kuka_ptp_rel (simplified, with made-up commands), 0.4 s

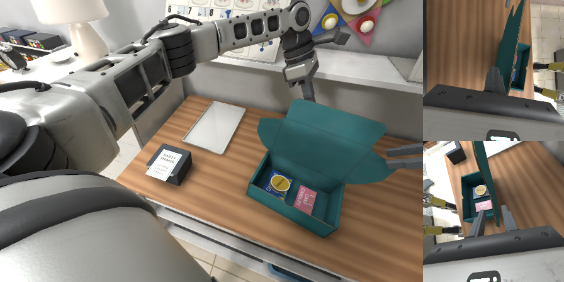R joints 82 23 -87 38 130 -80 -86, 591 -114 227, -10 70 -71, 99 11 -3, 35. L joints 89 27 -82 56 111 -77 -57, 598 110 287, 6 -52 -85, -99 -11 0, 0. Torso joints 471. Base. Head 40 46. Camera 102 52 565, 53 45 -72, 64 -77 0

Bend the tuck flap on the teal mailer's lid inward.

R: PTP_REL {A1 -4.06, A2 -2.68, A3 0.35, A4 2.35, A5 -2.17, A6 6.37, A7 0.98}
L: PTP_REL {A1 0.04, A2 -4.33, A3 0.36, A4 -0.48, A5 -1.53, A6 1.34, A7 3.67}
